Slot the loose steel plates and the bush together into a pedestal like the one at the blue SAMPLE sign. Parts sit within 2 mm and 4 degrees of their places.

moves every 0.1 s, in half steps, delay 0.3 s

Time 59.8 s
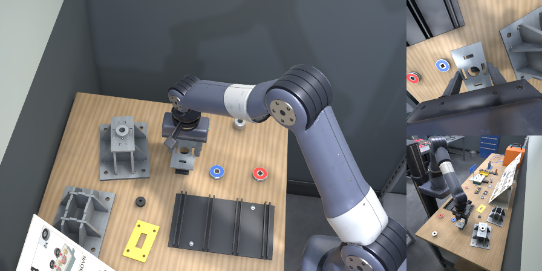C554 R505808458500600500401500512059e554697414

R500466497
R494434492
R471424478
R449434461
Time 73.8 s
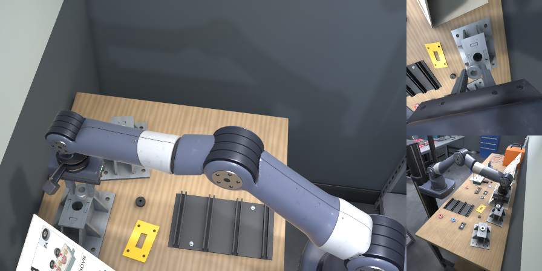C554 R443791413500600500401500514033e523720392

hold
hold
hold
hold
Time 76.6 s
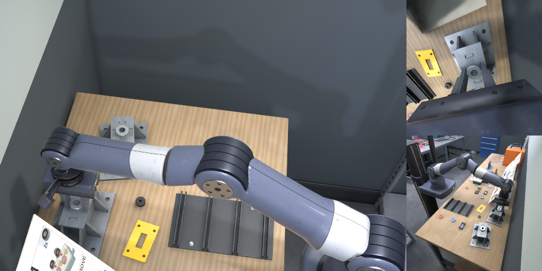C554 R442800412500600500401500514033e522723392

hold
hold
hold
hold
hold
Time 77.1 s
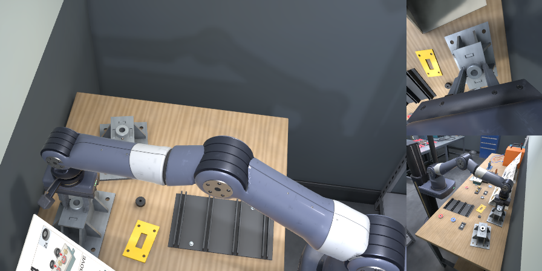C554 R442800412500600500401500514050e522723392

R502490501
R502468501502500501500
R507444498
R518424494
R529420493
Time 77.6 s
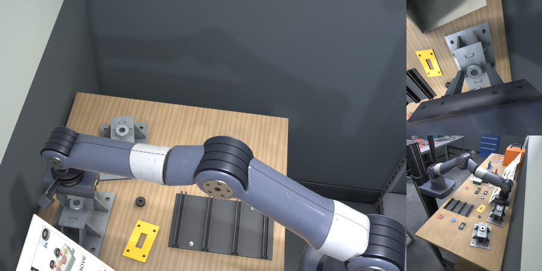C554 R442799413500600500401500514052e522722392

R539424491
R542442491
R531462492
R517480496
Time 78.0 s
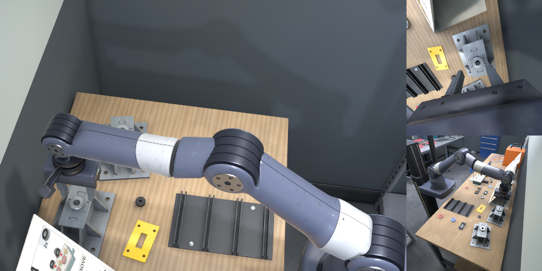C554 R446783411499600500401499515052e529711390

hold
R504494501
hold
hold
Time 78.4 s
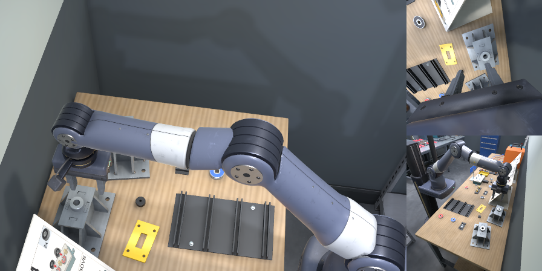C554 R451776410499600500401499515052e533705389

hold
hold
hold
hold
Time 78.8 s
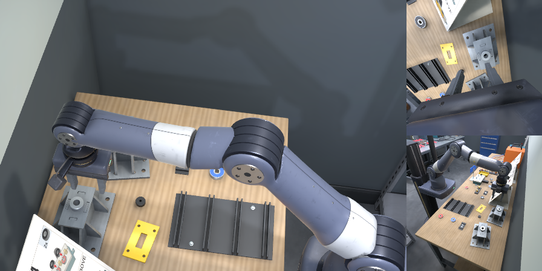C554 R452776410499600500401499515052e533705389

hold
hold
hold
hold
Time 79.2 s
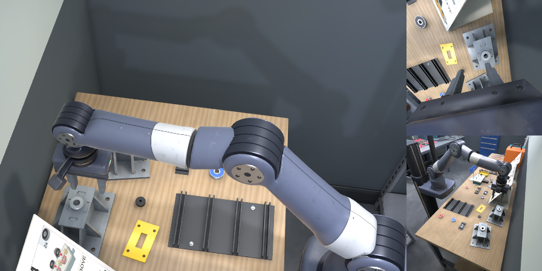C554 R452776410499600500401499515052e533705389

hold
hold
hold
hold
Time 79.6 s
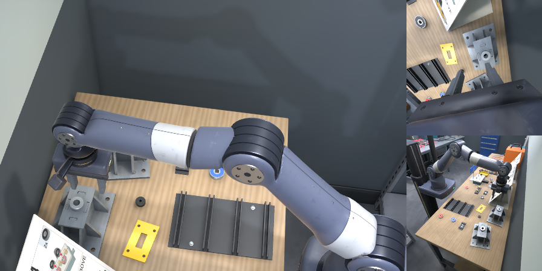C554 R452776410499600500401499515052e533705389

done
